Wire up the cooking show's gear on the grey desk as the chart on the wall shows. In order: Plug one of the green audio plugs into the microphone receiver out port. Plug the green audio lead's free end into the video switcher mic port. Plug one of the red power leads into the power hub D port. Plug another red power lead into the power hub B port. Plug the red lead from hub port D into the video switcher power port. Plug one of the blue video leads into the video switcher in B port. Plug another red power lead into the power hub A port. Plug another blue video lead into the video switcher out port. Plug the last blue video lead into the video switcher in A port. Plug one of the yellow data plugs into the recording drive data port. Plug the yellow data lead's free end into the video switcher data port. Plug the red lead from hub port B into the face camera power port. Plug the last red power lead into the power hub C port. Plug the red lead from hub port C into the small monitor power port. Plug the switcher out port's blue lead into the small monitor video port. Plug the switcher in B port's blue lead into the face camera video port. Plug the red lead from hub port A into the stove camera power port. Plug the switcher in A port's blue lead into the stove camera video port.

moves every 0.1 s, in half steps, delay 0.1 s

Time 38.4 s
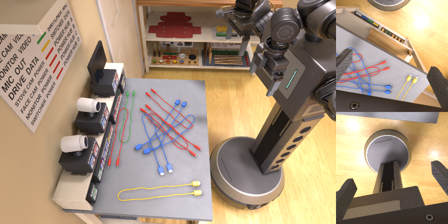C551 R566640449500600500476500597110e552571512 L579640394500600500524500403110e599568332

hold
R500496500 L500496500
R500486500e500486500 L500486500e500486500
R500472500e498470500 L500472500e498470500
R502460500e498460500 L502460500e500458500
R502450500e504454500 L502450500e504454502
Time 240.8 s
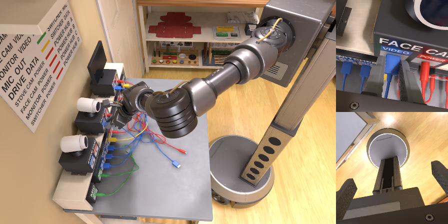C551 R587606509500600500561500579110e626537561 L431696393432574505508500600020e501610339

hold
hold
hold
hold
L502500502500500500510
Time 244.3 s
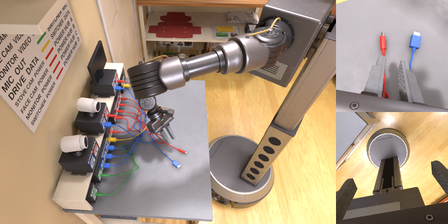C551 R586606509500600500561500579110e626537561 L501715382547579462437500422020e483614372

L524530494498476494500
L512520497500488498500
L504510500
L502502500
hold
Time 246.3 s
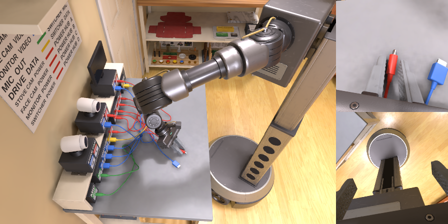C551 R586606509500600500561500579110e626537561 L513730378559575470454500411012e485626369

hold
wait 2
L496482500
L492466499500502502500
L482454497502516506500
L470448496505530508500
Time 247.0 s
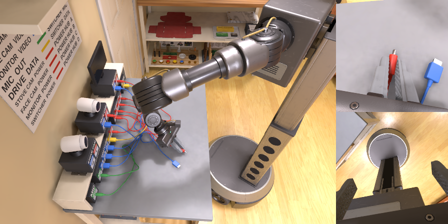C551 R586606509500600500561500579110e626537561 L512726378558576470453500412011e486623367

L458444495509544509500
L451448494509552511500
L449454494511556511500
L449458492513558511500
L449462492513560509500
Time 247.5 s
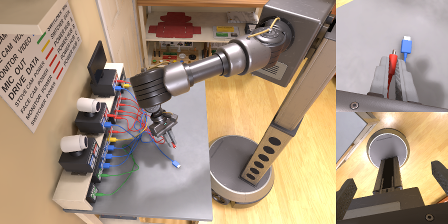C551 R586606509500600500561500579110e626537561 L500712377535583457422501438011e485613364

L449466492511560507500e505466486
L449468492510560503500e507462481
L449468492510560501500e512468477
L451470490506560502500e516478469
L451472490504562502500e518480467
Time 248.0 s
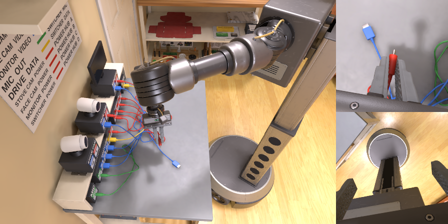C551 R586606509500600500561500579110e626537561 L488704374508589456401501484011e488604358

L449474490502562500500e518482469
L449476490500562500500e520490468
L449478488496562502500e523498462
L447478488494562504500
L447478488494562506500
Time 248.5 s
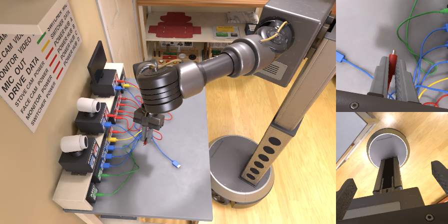C551 R586606509500600500561500579110e626537561 L472696371480590462411500547011e493600349

L447482486493560509500
L445484484491560511500
L443486484491560513500
L441490484493558515500
L440494480495558518500e591542425
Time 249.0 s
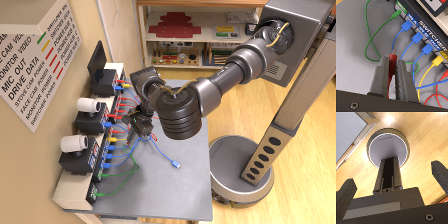C551 R586606509500600500561500579110e626537561 L457691368455585474451501587011e506607333

L438500477498558520500
L431502469498556522500
L436510475500546520500
L449520484501536516500
L459522493501522510500e494490502
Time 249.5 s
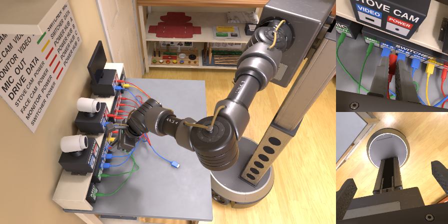C551 R587606509500600500561500579110e626537561 L442692362436577496494500600011e525615319

L472518498e477484514
L486510501
L496502502
hold
hold
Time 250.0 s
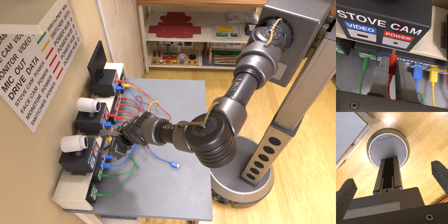C551 R586606510500600500561500579110e626537561 L434696361432573505507500600011e522613320

L494500500
L486500501
L484500503500502500500
L486498503
L486498501
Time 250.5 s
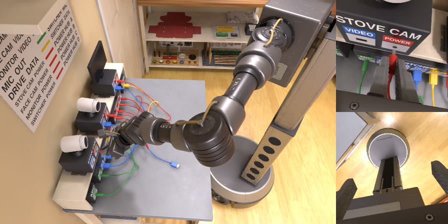C551 R586606509500600500561500579110e626537561 L432696361432573505508500600011e521612321

L486498501
L482498501
L478498502
L474498502
L470500502
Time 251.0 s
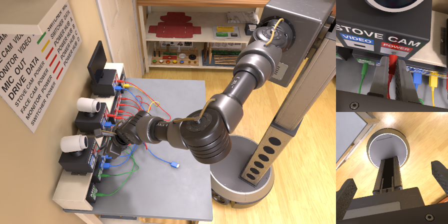C551 R587606509499600500561500579110e626537561 L430696361433574506509500600011e518612323

hold
hold
L488500501
L496498500
L500498500
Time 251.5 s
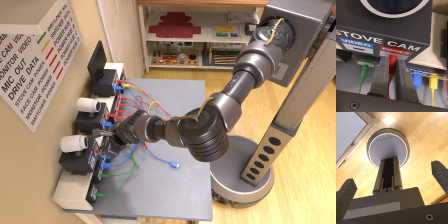C551 R587606509499600500561500579110e626537561 L429696361434575506509500600011e517612323

L502498502
L502498502
hold
hold
L502498502500500502510
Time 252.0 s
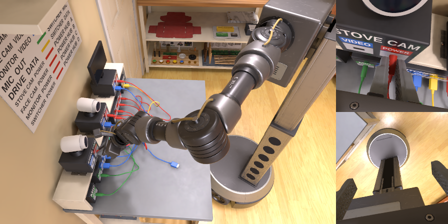C551 R586606509500600500561500579110e626537561 L429696361432573505508500600011e518612323

L502498502500500502508
hold
hold
L504498500
L514490499
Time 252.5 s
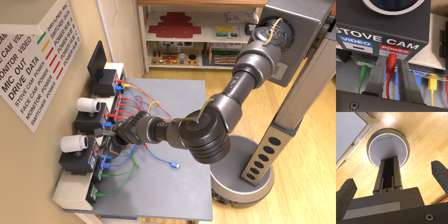C551 R587606509500600500561500579110e626537561 L429696361432573505508500600019e519612322

L528482498500498498500
L548480500501486492500
L562484501501472486523
L567492505500458480500
L567500505502450478500
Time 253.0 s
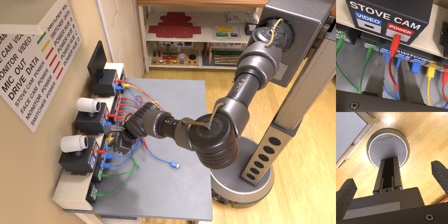C551 R587606509500600500561500579110e626537561 L439692361436576499497499600019e523612319

L563506505504444478500
L560512503506440477500
L558514504506438479500
L558516502507438481500
L552516504507442487500
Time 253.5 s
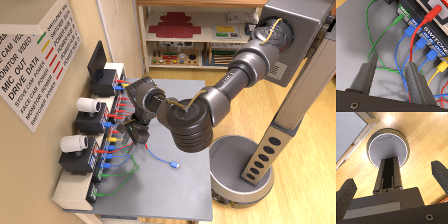C551 R586606509500600500561500579110e626537561 L457694362461589475444499583042e511610329

L546516505507448491500
Re502500500 L546518505505448492500e470490530
Re502500500 L548520504504442494500e467482537
L550520504502438498500e467484541
L554524504500436500500e469492540
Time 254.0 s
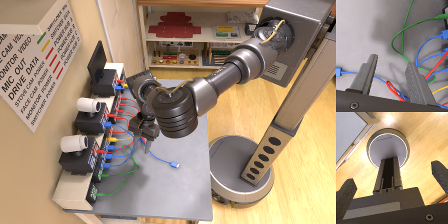C551 R586606509500600500561500579110e626537561 L469699363481592466413500549042e502608338

L554526504496436500500e469496542
L552528504494436498500
L552530504492436499500
L552532504488438499500
L552534504488440497500
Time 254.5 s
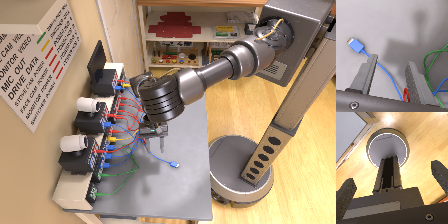C551 R586606509500600500561500579110e626537561 L485707364506590457401500485042e493607348

L552540504488442495500
L548542502487446493500
L542542501489454493500
L532536500494468494500e490520523
L520530499496480496500
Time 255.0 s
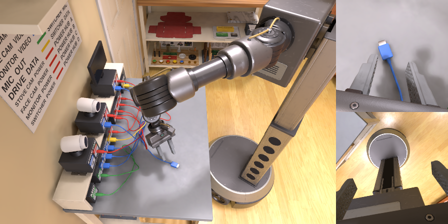C551 R586606509500600500561500579110e626537561 L497717365531584456418500443042e488614358

L510520499500490498500
L506508500500496500500
L502502500
L500500500
hold
L502506498
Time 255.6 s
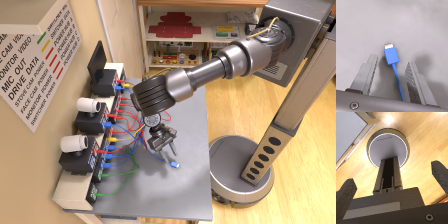C551 R586606509500600500561500579110e626537561 L500722365536583457424500435042e488617360

L507520491
L511526487500502500500
L511524487
L509520489e506516494
L508516493e507514489
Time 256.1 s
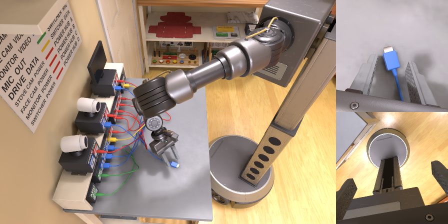C551 R586606509500600500561500579110e626537561 L502726362536583457423500436042e488619360

L506512494e507512489
L504508496e504508496
L504506498
L502504498
hold
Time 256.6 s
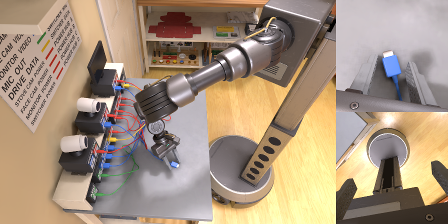C551 R586606509500600500561500579110e626537561 L503730361536583457423500436042e489622359

hold
L500500500500500500460
L500500500500500500460
L500500500500500500460
L500500500500500500490
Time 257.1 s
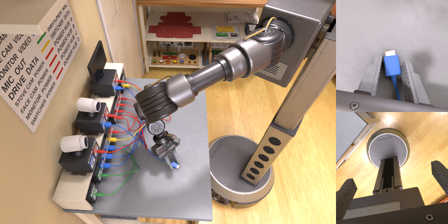C551 R586606509500600500561500579110e626537561 L503730361536583457423500436021e489622359

L500500500500500500490
L502500500500500500490
L502500500500500500490
hold
L500500500
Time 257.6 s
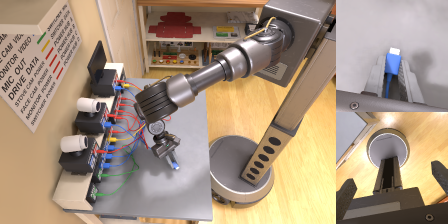C551 R586606509500600500561500579110e626537561 L503730361536583457423500436020e489622359

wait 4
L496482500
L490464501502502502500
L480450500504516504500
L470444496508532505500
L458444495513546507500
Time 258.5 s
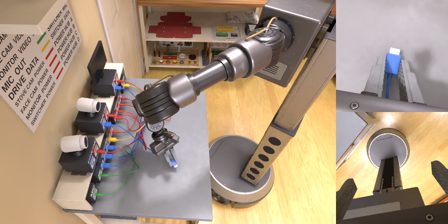C551 R586606509500600500561500579110e626537561 L501723361533584457420500440020e490618355

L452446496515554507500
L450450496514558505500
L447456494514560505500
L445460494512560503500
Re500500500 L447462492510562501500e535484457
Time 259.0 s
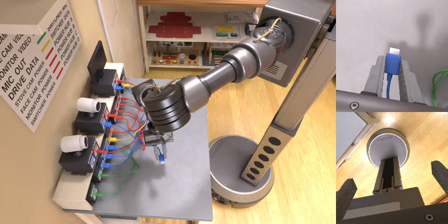C551 R586606509500600500561500579110e626537561 L488709359506591459401500485020e498611342

L447464492508562499500e535488459
L447466494506562500500e537498459
L447470492504564500500
L445472492500564500500
L445472490496564502500
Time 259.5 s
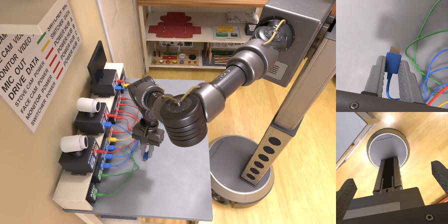C551 R586606509500600500561500579110e626537561 L473699357485594469410500543020e508609331

L443472488494564506500
L443474488493562509500
L443476486493562511500
L439480485493560515500
L437484483493560517500
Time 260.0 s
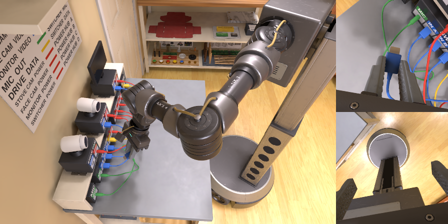C551 R586606509500600500561500579110e626537561 L457692354465591479449500586020e517612323

L432494481495560518500
L432504481498556520500e546520474
L439516483499548518500e531518484
L447524486501538516500e512512495
L459524491501522510500
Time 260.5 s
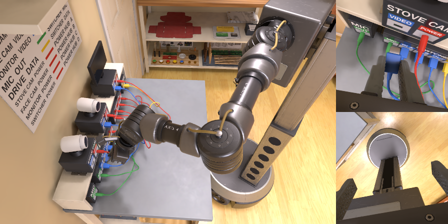C551 R586606509500600500561500579110e626537561 L441691350446584497494500600020e528616317

L472520498
L486512501
L496504502
hold
hold
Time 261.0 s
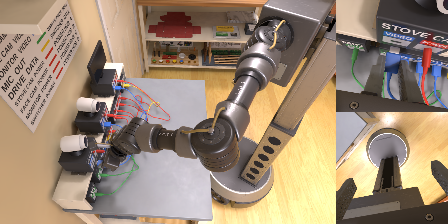C551 R586606509500600500561500579110e626537561 L433696348442581505508500600020e525616318

hold
hold
L516492501
L536484503500496500500
L553486506500480498500
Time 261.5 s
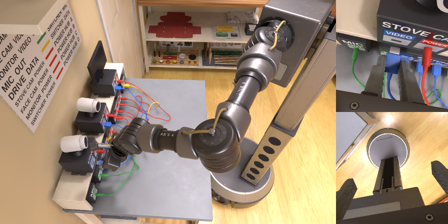C551 R586606509500600500561500579110e626537561 L434696348442581504508500600020e527616318

L563490511500462496500
L565496517500448496500
L566504521500440496500e459490519
L560510522502438494500e431480539
L554510520502436494500
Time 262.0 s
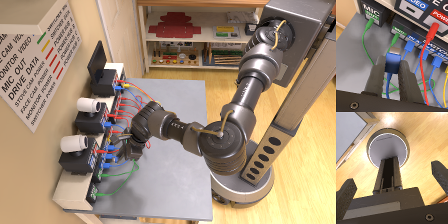C551 R587606509500600500561500579110e626537561 L451694351446582484471500596020e527616317

L554514520500434494500
L552514522500436496500
Re500500498 L542514519502444496500e418472578
L531510512502456496500e441472563
L523504508500464498500e456474553
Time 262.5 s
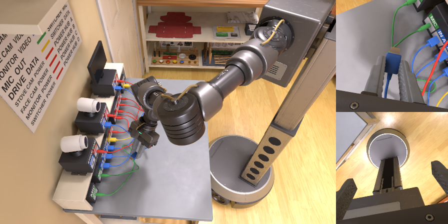C551 R586606509500600500561500579110e626537561 L465698357465585460424499565020e504608335

L527508508500464498500e462478551
L533512514502454498500e462482553
L540516519504442498500e462490557
L546520523506434498500
L546522525506432500500
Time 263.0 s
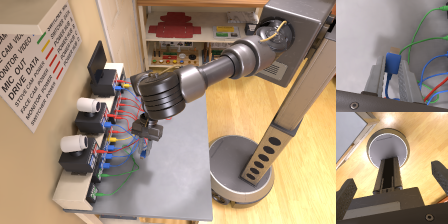C551 R586606509500600500561500579110e626537561 L473701360485586451404500529020e493603350

L546522523504432500500
L546524521506434500500
L546526521506434500500
L546528523506434502500
L546530525504434502500
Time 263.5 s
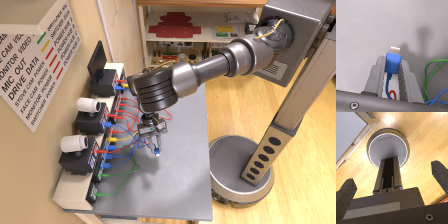C551 R586606509500600500561500579110e626537561 L484707366513588454404500473020e489606355

L548532524504434502500
L548536526504436504500
L548540526504438504500
L544542525504446504500
L538542519502456504500e516528477
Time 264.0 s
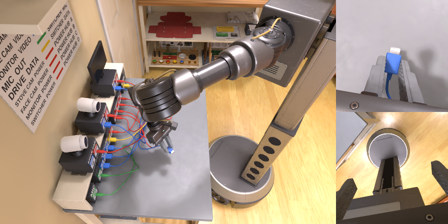C551 R586606509500600500561500579110e626537561 L499717373535590475442500418020e492612351

L525538514502474502500e511530487
L515530509e506522496
L506518506e498512506
L502508502500500500500e498506504
Le500498500
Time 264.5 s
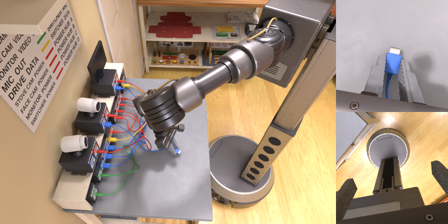C551 R586606509500600500561500579110e626537561 L505726377539591484461500408020e493618350

hold
L502498500
hold
L500502500
L500508500
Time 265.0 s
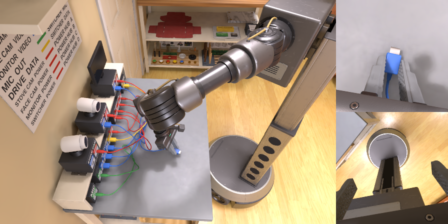C551 R586606509500600500561500579110e626537561 L505726376539591484461500408020e493618350

L500510500
L500510500
L500510500500500502500
L500510500
L500506502
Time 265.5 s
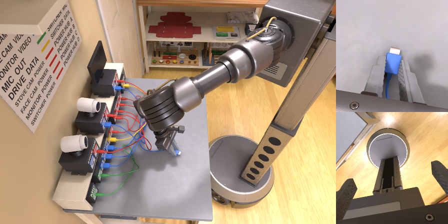C551 R586606509500600500561500579110e626537561 L505729376538591484461500408020e493619351

L500504502
hold
hold
L500500500
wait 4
L500500500500500500511
hold
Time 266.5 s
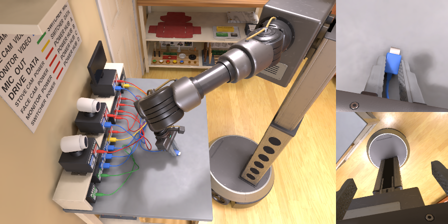C551 R586606509500600500561500579110e626537561 L505730377538591484461500408020e493620351

hold
hold
hold
L500496500
L498490502
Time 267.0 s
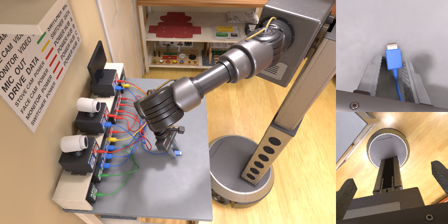C551 R586606509500600500561500579110e626537561 L505730377538591484461500408031e493620351

L494484502
L490476505
L486470505
L486470505
L490474505
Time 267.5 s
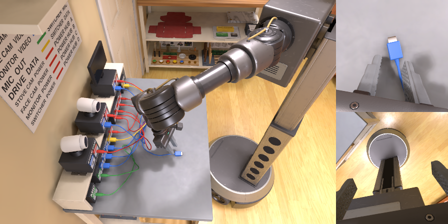C551 R586606509500600500561500579110e626537561 L503725377538591484461500408031e493618350

L494482502
L496492502
hold
hold
L502498500500498498497
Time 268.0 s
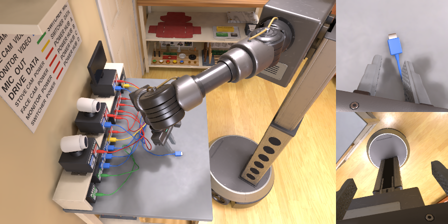C551 R586606509500600500561500579110e626537561 L501721378538591484461500408031e493616349

L500494500498494496497
L500490498497488492500
L498486494495478486500
L497486490495470482500
L497496488494466478500
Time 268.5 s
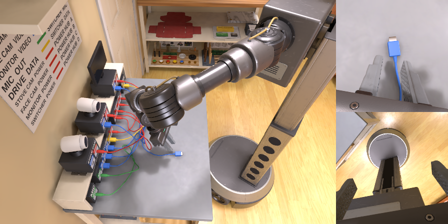C551 R587606509500600500561500579110e626537561 L501718378547587487473500404028e493616350

L499506484496464476500
L499512488498466478500
L502514494499472482500
L504516498499482488500
L504516500500492494500
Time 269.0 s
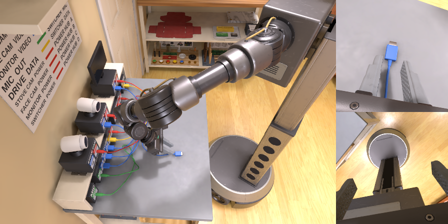C551 R586606509500600500561500579110e626537561 L500720375564577500500500400028e492620353

hold
hold
hold
L512514499
L522526500500502500500
